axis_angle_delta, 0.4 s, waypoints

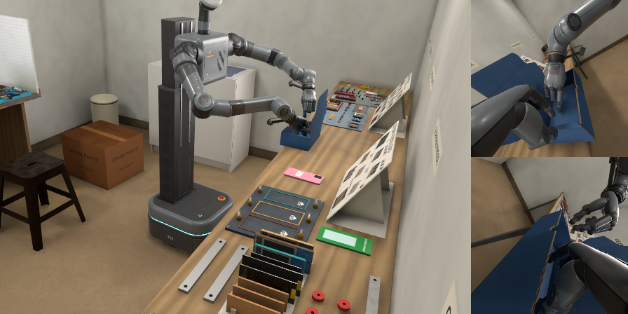R 664 -16 844, 56 7 -83, -2 100 7, 53, tips 17 -1 124, 28 93 125, 6 44 75, -13 40 66. L 610 113 914, 13 -17 -98, -50 84 -21, 8, tips 15 -30 122, 25 -63 124, 6 -46 66, -13 -42 58. Base. Camera 1230 -1762 1574, -43 80 -43, 86 50 7

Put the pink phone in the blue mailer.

right position: 4.0 2.3 -0.3; rotation: 0.14 -0.99 0.03 16.4; thumb: 0.0 0.0 0.0; index: 0.0 0.0 0.0; middle: 0.0 0.0 0.0; ring: 0.0 0.0 0.0
left position: -3.4 11.6 10.2; rotation: -0.55 -0.29 0.78 13.8; gripper: 4.5; thumb: 0.2 2.6 0.1; index: 0.3 -2.5 0.1; middle: 0.0 0.2 0.9; ring: 0.0 0.2 0.8
base: 0.0 0.0 0.1
